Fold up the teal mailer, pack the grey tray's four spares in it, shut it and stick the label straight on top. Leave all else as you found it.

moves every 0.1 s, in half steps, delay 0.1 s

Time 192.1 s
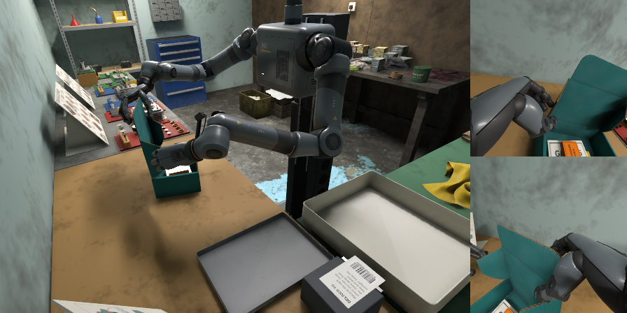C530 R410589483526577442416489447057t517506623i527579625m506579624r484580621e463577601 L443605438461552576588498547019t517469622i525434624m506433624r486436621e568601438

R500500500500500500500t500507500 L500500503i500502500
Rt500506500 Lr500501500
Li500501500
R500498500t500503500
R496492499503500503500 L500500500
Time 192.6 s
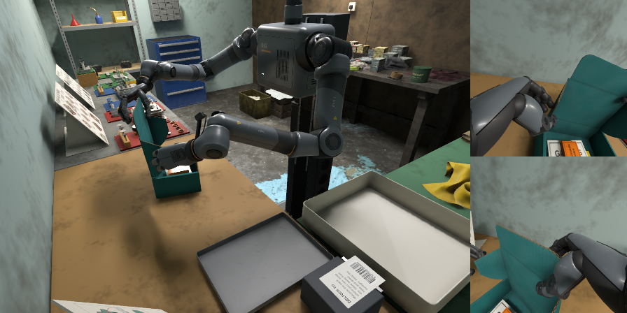C530 R410589483526578443416489447049t517514623i527579625m506579624r484580621e463576601 L443605438461552576588498547014t518466622i525436624m506435624r486439621e568601438

R492480491509502505500
R491462474518504510500t500500501 L501500498
R493450457527504515500
R499448443531504516500
R507454434532504515500t500499500i500501500m500501500r500501500
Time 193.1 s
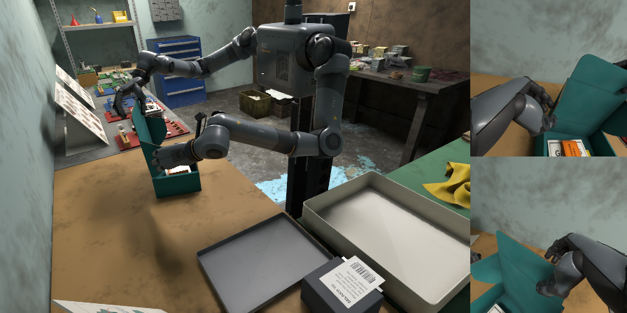C530 R408582479518586453416489448049t517514624i527579625m506579624r484580621e458571593 L443605438461552576588498547014t518466622i525436624m506435624r486439621e568601438

R523466425531504513500
R538480417531506513500i500502500m500502500r500502500
R548490412532508512500i500501500r500501500
R550492409531508511500t500499499i500502500m500502500r500501500
R553494408529506509500i500501500r500501500
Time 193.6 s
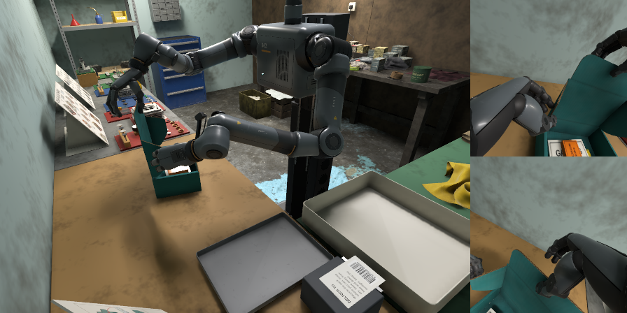C530 R415575458505598480414495449051t517513624i527581625m506581624r484581621e451560566 L443605438461552576588498547014t518466622i525437624m506435624r486439621e568601438

R550496419527506508500e525452389
R531498452516504506500t500499500e517464435
R509498487e506490481
Lt500498500i500501500m500501500r500501500
R496500507498500499500 Lt500499500
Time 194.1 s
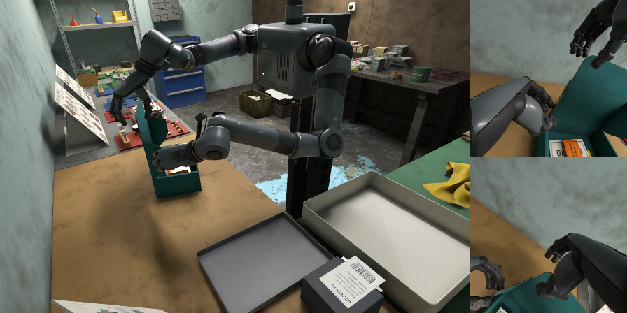C530 R425574442499600499412499452054t517512623i527582625m506582624r484582621e455551543 L443605438461552576588498547014t518466622i525437624m506435624r486439621e568601438

R499500502
hold
L503500500
L503498500
hold
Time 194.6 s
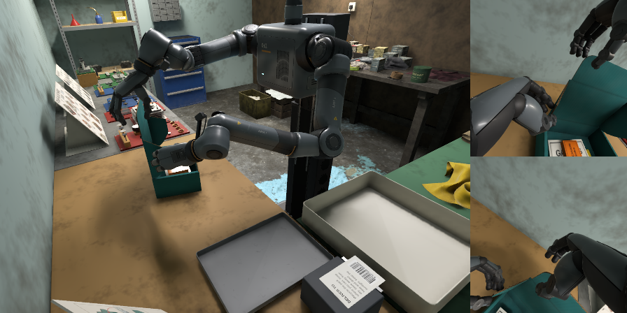C530 R424574442499600499412499453054t517512623i527582625m506582624r484582621e455551544 L443605438461552576588498547012t518465622i525437624m506436624r486440621e568601438

hold
hold
hold
hold
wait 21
R493468518497502500500 L510500479r500499500
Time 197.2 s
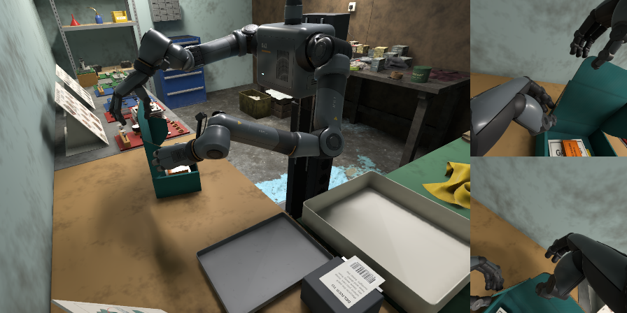C530 R424574443499600499412499453054t517512623i527582625m506582624r484582621e455551544 L443605438461552576588498547012t518465622i525437624m506436624r486440621e569601438

R484440537493504499500t500501500i500499500r500499500 L517500459499502502500t500503500i500499500m500499500r500497500
R473454561489506498500m500499500 L501498459498512506500t499509502i501494501m500495501r499492500
R463488585484508497500m500500501 L478498470495522512500i500495501m500497501
R454504595481510497500m500499500e482532603 L460498479493528515500t499511501i501492500m500493500r499491500
R453506597481510497500 L452496485494528516500t500503500i500498500m500498500r500497500
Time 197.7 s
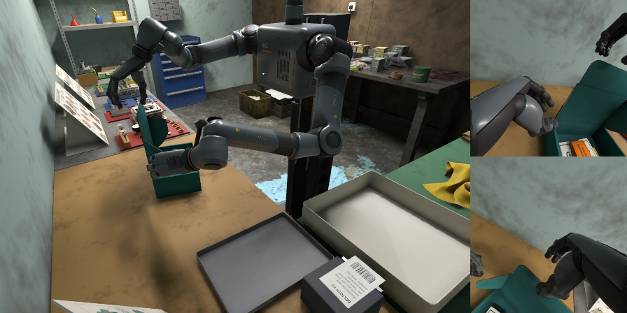C530 R418566457500599488409495458053t517512623i527581625m506582625r484581621e451553556 L442605429466552579593505537024t517473624i525433625m506433625r486433621e565597434

R457506595483510496500t500501500m500499500 L454496489494528516500t500507500i501494500m500494500r499494500
R463504592483510496500r500499500 L460496494494528516500i500495500m500495500r500495500
R463504592481510497500t500505500i500497500m500499500 L467494514495520512500
R461508593481508497500t500501500i500499500 L474498533496510507500i500498500
R470522593478506494500e530524600 L486502528497504503500
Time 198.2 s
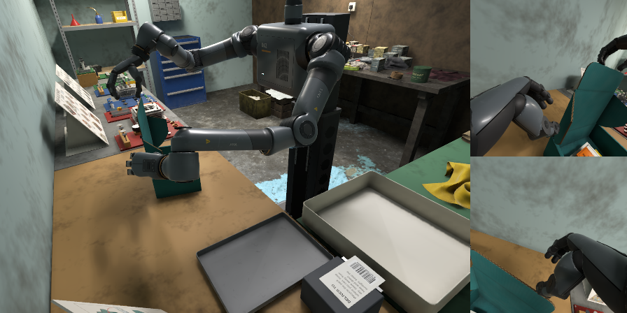C530 R407567480501596472406491467051t517513623i527580625m506581625r484581621e451561583 L432604429478552583597518514038t517480624i526426624m506426624r485425621e545587433

R482538591476504495500
R494556583474502493500
R504568572471498494500
R511574560470496492500 L501500498
R516572548468496494500
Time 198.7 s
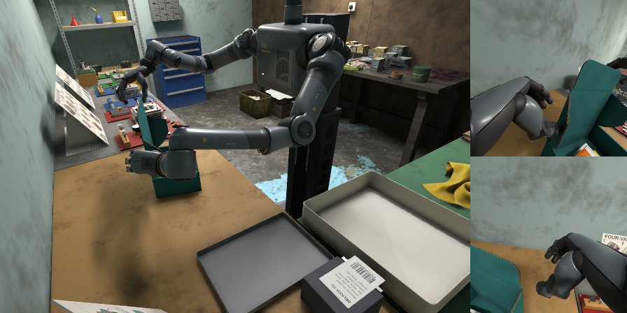C530 R403580505506585447405489472050t517514623i527580625m506581624r484581621e465570611 L430604432479552583597520512039t516481624i526425625m506425624r485425621e544587434

R523566525468494494500
R530558502470494495500
R532552491470494498500
R532552488470492498500
R530552487471492496500
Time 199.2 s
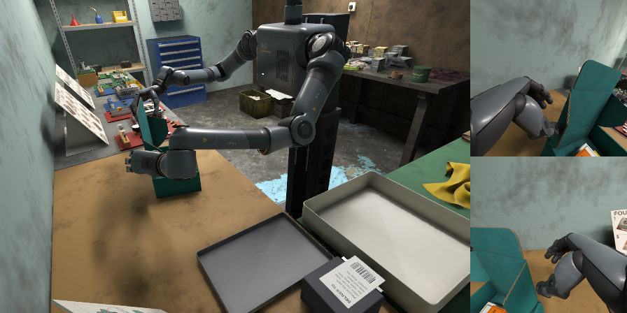C530 R410596507512565425406484470050t517514623i527580625m506580624r484581621e482583621 L430604432479552582597520513039t516481624i526425625m506425624r485425621e544587434

R529548488471494496500
R517530493
R507510498496498499500
R501500498
R500500500500500500500
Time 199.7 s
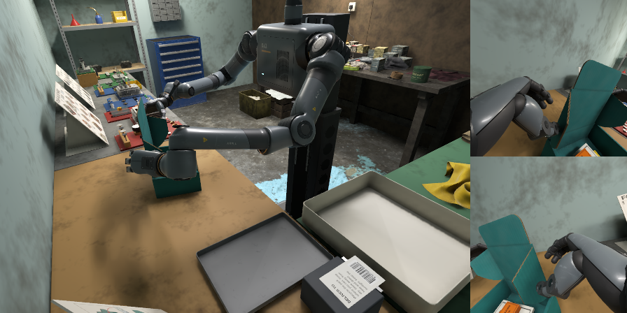C530 R415604505517552417407481469050t517514623i527580625m506580624r484580621e488588621 L430604432479552582597520513039t516481624i526425625m506425624r485425621e544587434

hold
hold
R509500481501500496500t500501500i500498500m500498500r500498500 L502500504500498497500t500501500
R516500463502500491500t500504500m500499500r500497500 L504500511t500503500i500498500m500498500r500498500
R517500462501502493500t500502500m500498500r500498500 L506500518500498497500t500505500i500497500m500497500r500497500
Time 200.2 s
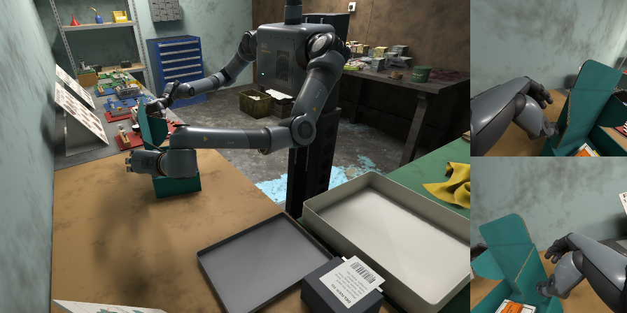C530 R416604502518552417406483469049t517514623i526579625m506580625r484580621e488589620 L430604433479553582597518513040t516481624i526425625m506425624r485425621e544588434

R513502469501504493500t500504500i500498500r500495500 L506500524t501505500
R509502474501504493500t501513498i499492499m500495499 L503500530503498497500
R505500476501504493500t502518497i499490499m500494499r500495500 L501498533503498497500i500500501
R501502477502504494500t502525494i499486497m500492498r500496500 L499500528501498496500t501501500i500501500m500501500
R501502480502504494500t502523493i499486497m500493498 L499500523501498496500t501497500i500502500m500502500r500502500
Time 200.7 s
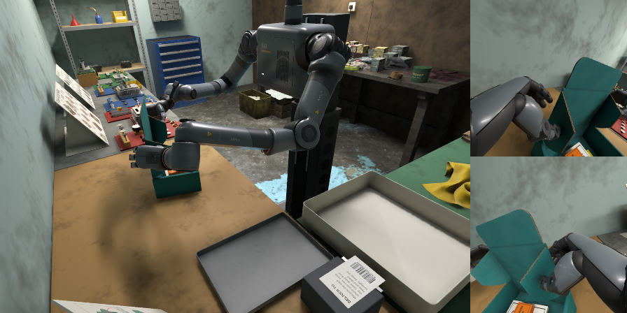C530 R418604495519552417404490472028t517528622i526572624m506574624r485574621e489596612 L431604440479553582598516515048t516486624i526422625m506422624r485422621e548591435

R502502483501504496500t502519494i499485497m500492499 L499502520501498496500t501494500m500501500
R500502484501502496500i499485496m500492499r501494500 L497500519501498496500t501488499i500504500m500502500r500503500
R501502487501502496500t501509497i499486496m500493499r501493500 L495500515t502481497i499508499m500504499
R501502487t501509497i499487496m500494499r501492500 L495502512501496498500t502482497i499509499m500505499r500502500
R501502490501502498500t501510497m500495500r501494500 L496502510503496497500t501489498m500504499
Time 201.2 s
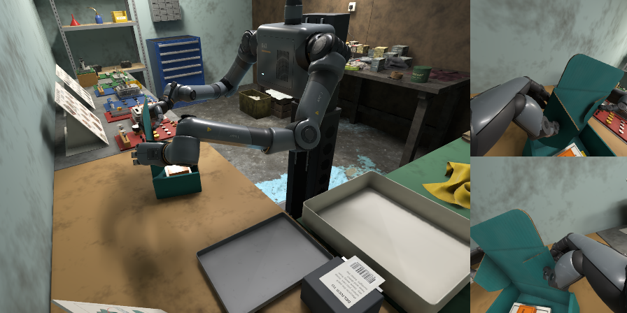C530 R418604491519552417403495475002t518543618i525560622m506563622r486566621e489599607 L431604444479553582598512517032t516476623i526429624m506426624r485425621e549593436

R502502491t501511496i499489497 L496500507t500507502i500496501m500500501r500501500
R502502491500500497500t501513495i499488497m500496500r500496500 L498500506t500511502
R502504491500500497500t501514494i499487496m500495498 L498500506498500499500t501511502m500499501r500501500
Ri499486496m500494498r500497499 L496502505500498497500t501507501i500499500
R502504494501500498500t501516494m500493498r500494498 L497500503t501502500i500502499m500501500r500502500
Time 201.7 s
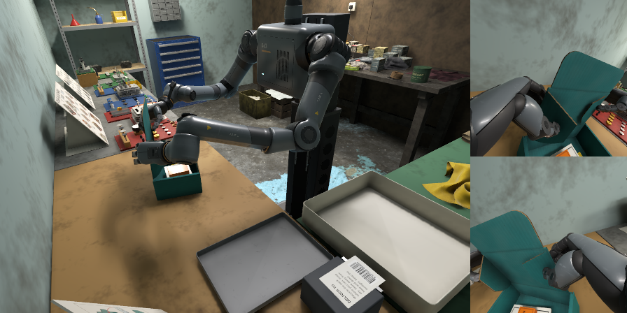C530 R418604489518552417403496476001t517542619i525559623m506560622r486561622e489600605 L430604446479553582598510518039t516482624i526426625m506427625r485426621e549593437

R502504491 L498502506i500502500
R502506491501500498500t502517493i499486495 L498502506501500498500t501498500i500503500m500503500r500503500
Rt502519492i499486495m500493497 L493502508501498496500t501494499i500501500m500501500r500505500
R503506497501500498500 L492500509t501490498i500503499
L492500512500498497500t501490498i500503499m500501499r500504500
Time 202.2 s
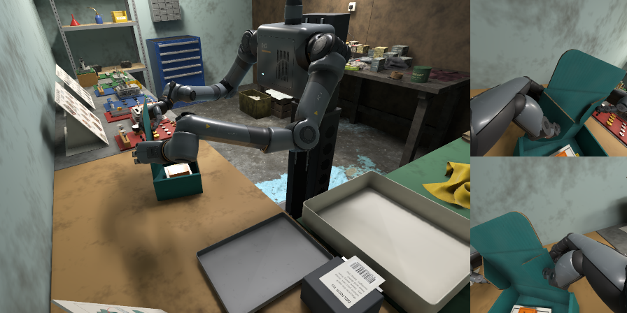C530 R418604488518552417403497477000t517542620i525558623m506559623r486559621e489600604 L429605447479553582598508519037t516483624i526429625m506429625r485430621e549593437

L492500509500496497500t501493499
Rt502518492i499485494m500492496 L495500506503496497500t501495500r500502500
L496500505503498497500m500501500
L496502505t501496500i500502500m500501500r500501500
L496502505500498497500t501495499i500503500m500502500r500501500
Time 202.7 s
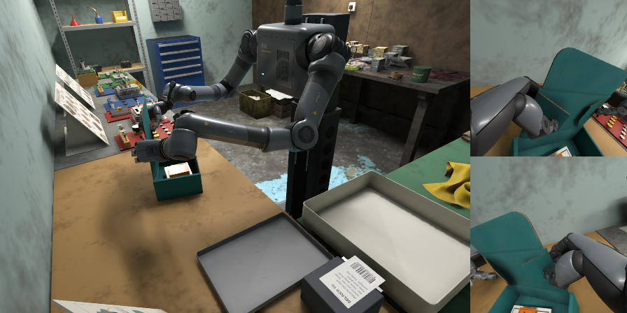C530 R418604488518552417403497477000t517542621i525558624m506559623r486559621e489600603 L428605450479552583598505522027t516474623i525432624m506430624r486434621e548593438

L496502505t501494499i500503500m500503500r500502500
L497500503500498497500t501493499i500504500m500503500
L497500503t501493499i500504499m500503500r500502500
Lt501492499i500504499m500503500r500502500
Rm500491495 Lt501492498i500504499m500504500r500503500
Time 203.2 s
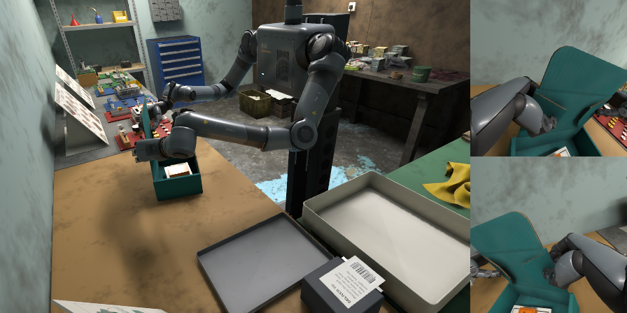C530 R418604488518552417403497477000t517542621i525558624m506559623r486559621e489600603 L427605451479553582597503523017t516469622i525437624m506434624r486436621e548593438

Lt501492498i500504499
Lt502491497i500505499m500504499r500503500
Lt502491498i500505499m500504499
L501500498t501494498i500504499m500502499
R503506497501498498500t501517493 L505500497500498500500t500498500i500501500m500499501r500500499
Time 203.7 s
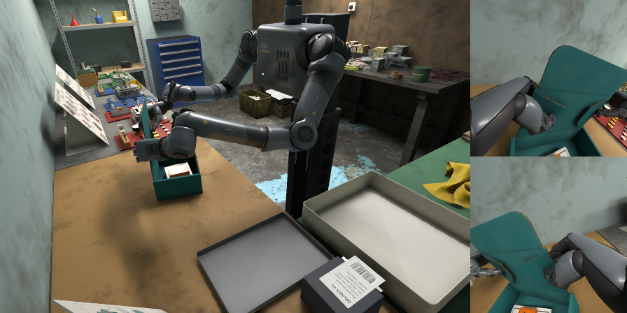C530 R418604488518552417403497477000t517542621i525558624m506559623r486559621e489600603 L427605451479553582597503523006t517463621i525441623m506439623r486440621e547594438

R505506494501496498500 L511500494500496500500t500501500i500499500m500497501r500499500
R508506491501492498500 L519500490500492500500t500502500i500498500m500497501r500498500
R509506487501488498500i499487495m500491496 L530500487500488500500t500503500i500498500m500496500r500498500
R512506484503484500500 L539502483500484500500r500499500
R514506481502480501500 L545502481500482500500i500500499r500500499
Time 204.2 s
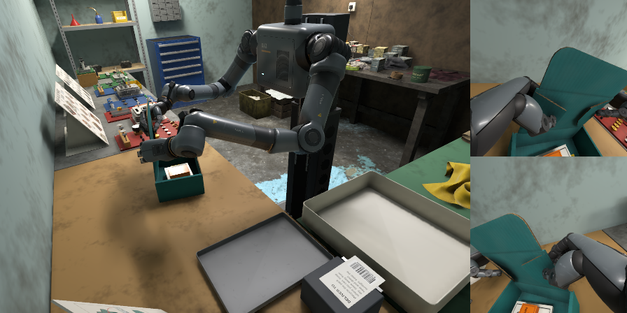C530 R420604486524552418405498470000t517541621i524557623m506558623r486559621e486599604 L432605449473553580595503530015t516467622i525437624m506435624r486435622e553596438

R518506479500480500500 L552502479500480500500r500502499
R518506479501480498500t502520491i499489495m500491495 L554502481501480498500t501498499
R518506479501480498500 L554502483501482498500r500505498
R517504480503480500500 L552500486500482500500
R516504482503482500500 L542500491500484500500m500501499r501506498
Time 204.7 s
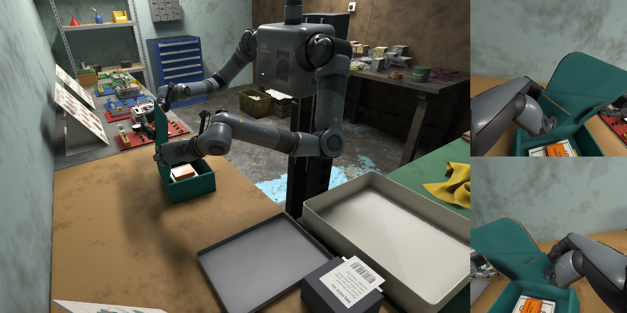C530 R425604480539552424412497452000t516540621i524556623m506558623r486560621e478593604 L445605444459553574588503547016t517468622i525436623m506434624r486433622e570603441

R513504488501486498500e480482496 L534500495500486500500t500497499r501506498
R511504491501492498500e487486497 L524500497501490498500i500502500m500501500r501507498
R507504495501494498500 L514500499501494498500
R503506497 L508500499t501497499i500501500r501507498
L503500500t501496499
